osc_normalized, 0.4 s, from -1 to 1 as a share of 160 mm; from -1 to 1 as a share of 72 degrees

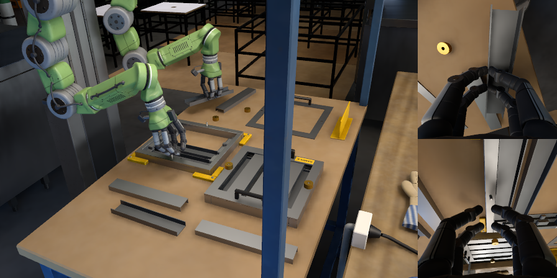R 405 -134 77, 29 6 -96, -3 100 6, 14, tips 18 -15 147, 18 15 147, -18 15 146, -18 -14 146. L 296 321 62, -1 1 -100, -88 48 1, 0, tips 18 7 145, 18 -5 146, -18 -5 145, -18 6 145. Base. Camera 1030 -998 709, -44 75 -49, 88 47 -5

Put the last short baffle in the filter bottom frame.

[0.114, -0.548, 0.020, -0.061, -0.055, -0.019, 0.79, 0.000, 0.000, 0.000, 0.000, 0.000, 0.000, 0.000, 0.000, 0.000, 0.000, 0.000, 0.000, 0.179, -0.554, 0.039, -0.001, 0.002, -0.294, 1.00, 0.000, 0.000, 0.000, 0.000, 0.006, -0.007, 0.000, 0.000, 0.000, 0.000, 0.000, 0.000, 0.000, 0.000, 0.000]
